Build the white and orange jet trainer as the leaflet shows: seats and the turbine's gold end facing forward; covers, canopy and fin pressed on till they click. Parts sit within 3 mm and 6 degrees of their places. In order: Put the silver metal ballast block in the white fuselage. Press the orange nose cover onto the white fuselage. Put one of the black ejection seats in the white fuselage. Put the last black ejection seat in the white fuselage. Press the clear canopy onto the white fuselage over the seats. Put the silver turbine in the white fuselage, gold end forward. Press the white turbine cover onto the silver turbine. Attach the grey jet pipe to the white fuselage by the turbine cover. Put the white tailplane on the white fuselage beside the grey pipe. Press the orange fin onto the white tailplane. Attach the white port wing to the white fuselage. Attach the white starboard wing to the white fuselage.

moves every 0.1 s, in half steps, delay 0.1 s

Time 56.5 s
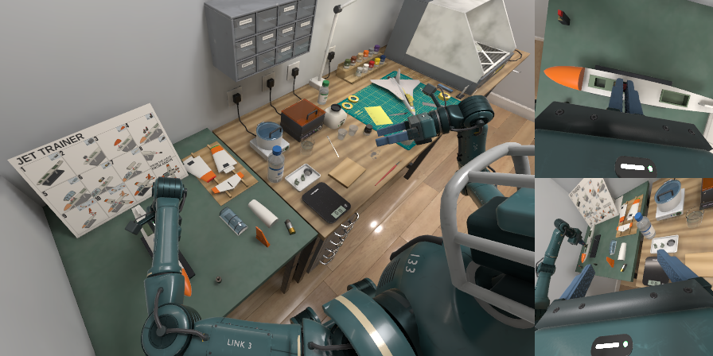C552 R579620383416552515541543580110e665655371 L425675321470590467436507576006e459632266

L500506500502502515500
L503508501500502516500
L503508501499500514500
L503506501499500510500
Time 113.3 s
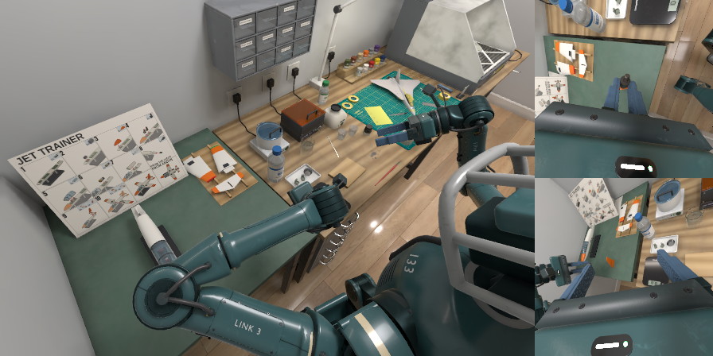C552 R579620383416552516542543580110e665655370 L522647339489587549550547428015e462604276

B503525473
B504530469
B504533466
B505534464
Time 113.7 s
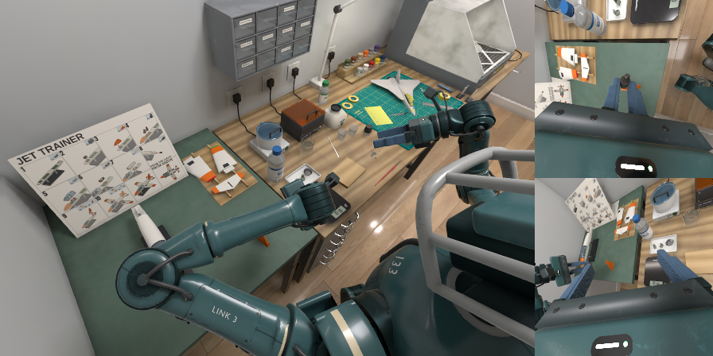C552 R577620381417552521547543577110e662655362 L519647341492587549546547425015e454604283

B505534463
B505533465
B504530468
B504526473
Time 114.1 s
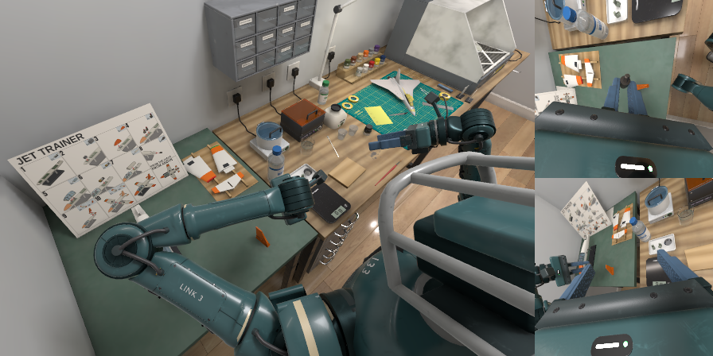C552 R575620378421552531556543571110e658655350 L512647345498587550536547420015e442604294

B503520478
B502514485
B500507492
hold
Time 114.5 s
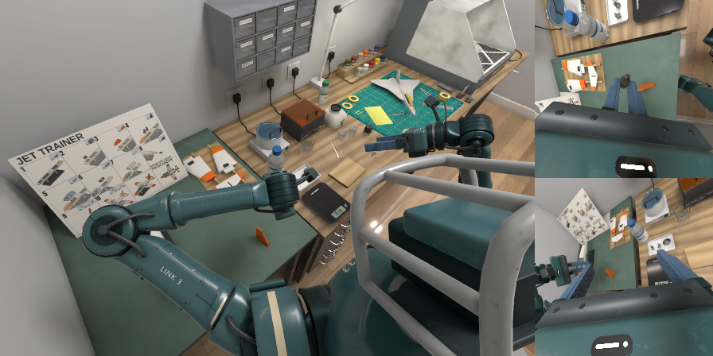C552 R573620376423553536560543567110e654655343 L508647348501587550531547417015e435604301

hold
hold
hold
hold
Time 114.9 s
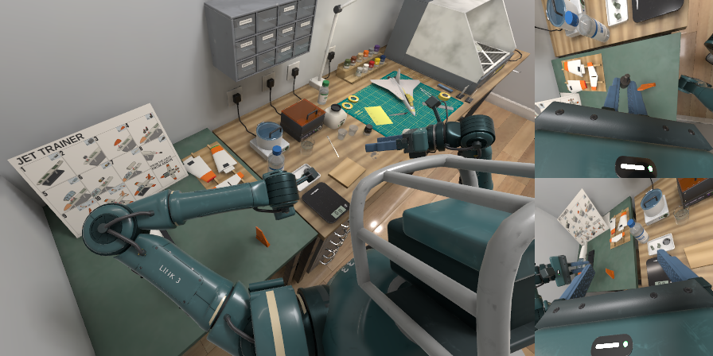C552 R573620376423552536561543567110e654655342 L508647348501587550531547417015e435604302

L488498503498502501500
L473496505496506505500
L449496508492512507500
L427498511490516511500
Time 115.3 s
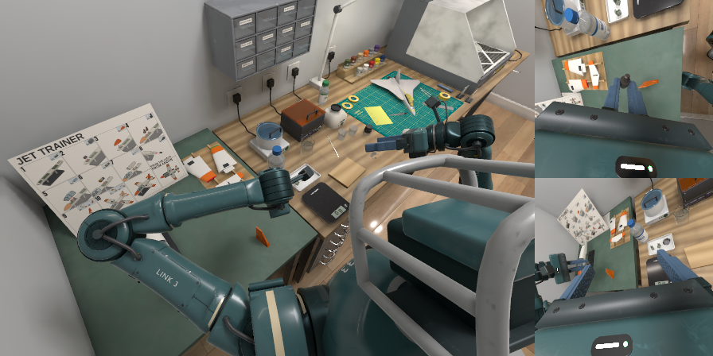C552 R573620376423552536561543567110e654655342 L504647349501588548527546415015e433605299

L406500515488518512500
L394502518486522515500
L389506518487524517500
L390508520488524519500
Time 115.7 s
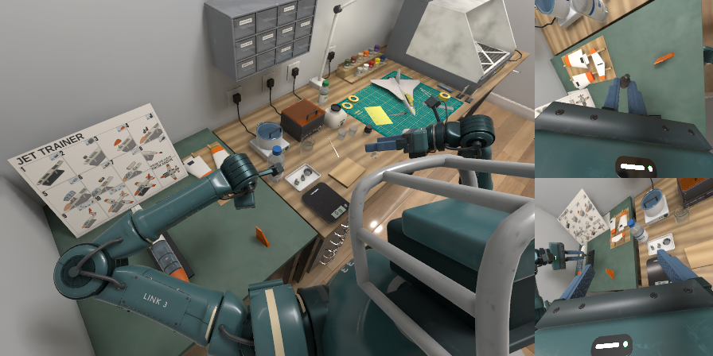C552 R573620376423552536561543567110e654655342 L484647352499592540510540409015e426611287

L390512520488522519500
L390514520489524521500e493508469
L389516518491524520500
L392516519493524519500
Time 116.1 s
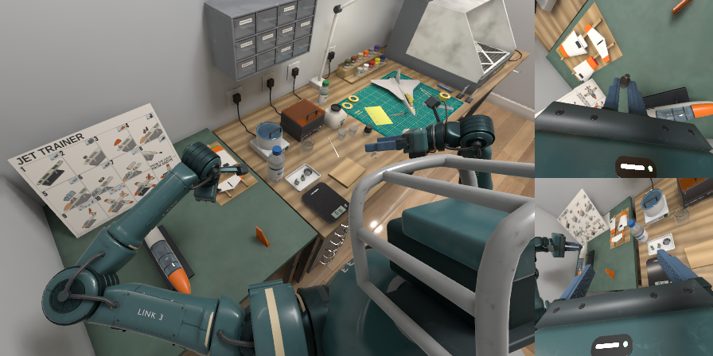C552 R573620376423552536561543567110e654655342 L461649356493594533489532406015e424615278

L390522520492524521500
L391524521492524521500
L393526520495522522500
L393530520496524521500
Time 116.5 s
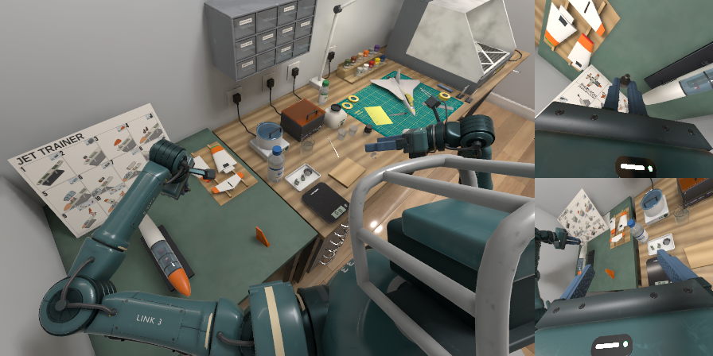C552 R573620376423552536561543567110e654655342 L437654360485595529469523408015e423618274

L394532522496524521500
L396536521496524521500
L399542522497524523500
L401546522500524523500
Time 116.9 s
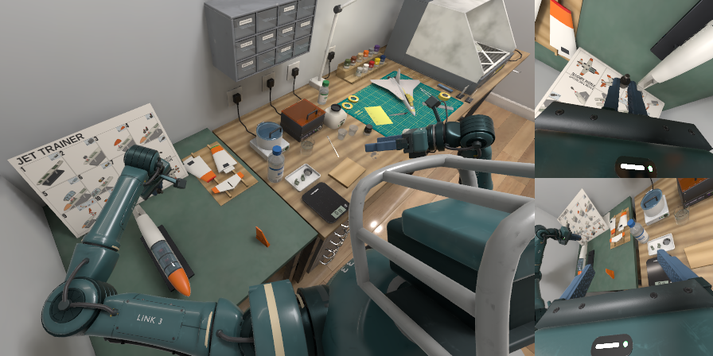C552 R573620376423552536561543567110e654655342 L415661365476593529450514414015e423620274

L406552522500524523500e502502503
L412558521502524522500e500508507
L425558520502522520500e501512509
L441560515501518518500e502512511
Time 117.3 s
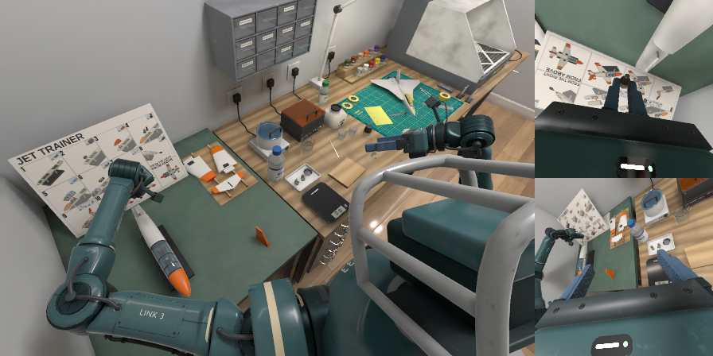C552 R573620376423552536561543567110e654655342 L395673368467588534435505424015e423622275

L462544514503514512500
L478530511502510508500
L491514505
hold
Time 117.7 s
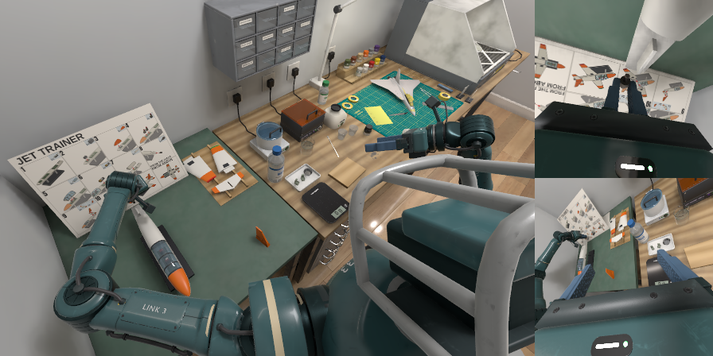C552 R573620376423552536561543567110e654655342 L387682371463585538428500430015e423624277

hold
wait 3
L502504496503500501500
L505510492504500500500
L505510490
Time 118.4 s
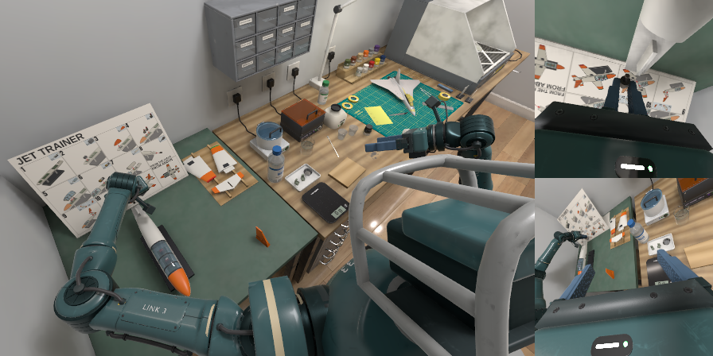C552 R573620376423552536561543567110e654655342 L387682371463585539428500430015e423624276

L506504491
L506500491
L505500492
L504500495
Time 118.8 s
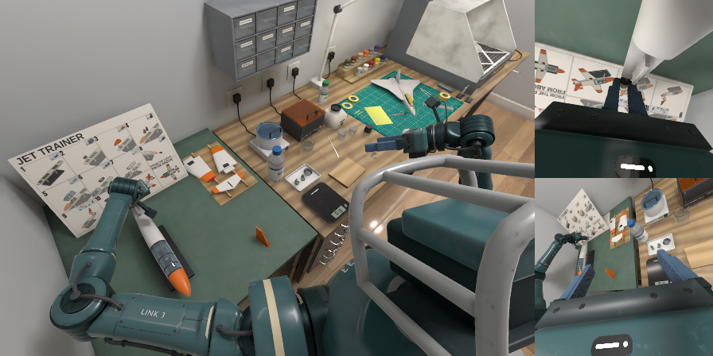C552 R573620376423552536561543567110e654655342 L388683368463584540428501430015e423625274

L502500496
L501502497
L498504497
L498504497
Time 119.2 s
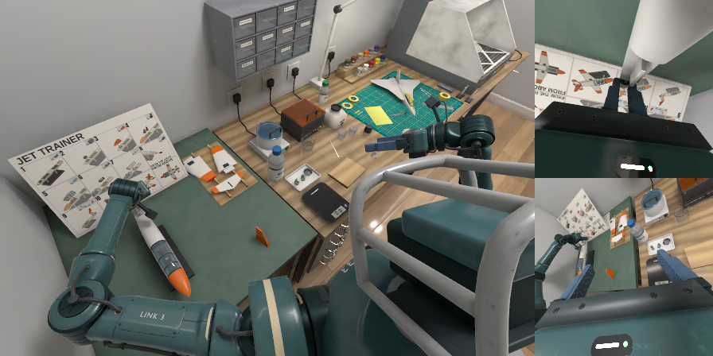C552 R573620376423552536561543567110e654655342 L389683368463584540428502430015e422625273

L498504497
hold
L498504497501500502500
L501502497504504502500
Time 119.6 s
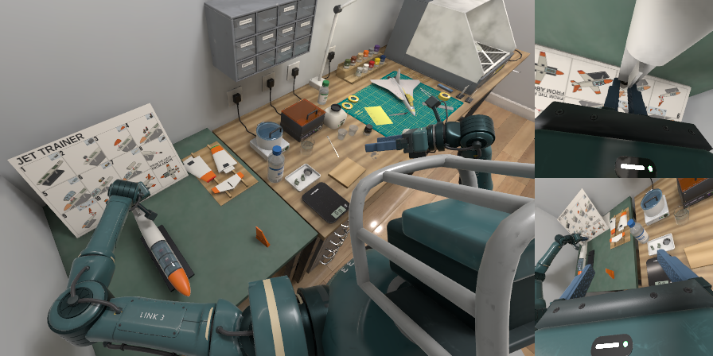C552 R573620376423552536561543567110e654655342 L389684367463584540428502430015e422625272

L505500497506508506500
L507498496506510506500
L509498495506510506500
L509500495505508504500
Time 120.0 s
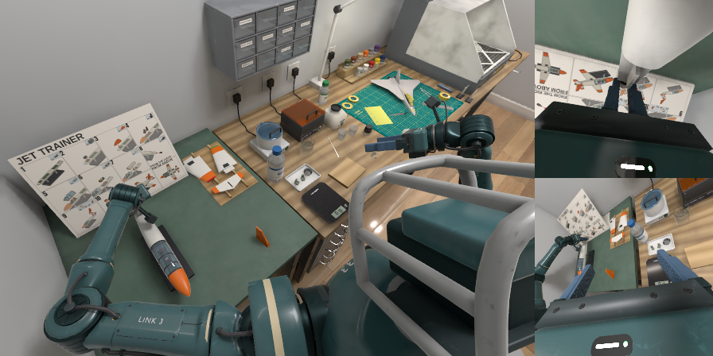C552 R573620376423552536561543567110e654655342 L389683367462581545425502434015e422625269

L507500496
L503502498496502498500
L502502499491500494500
L500502500490500492500
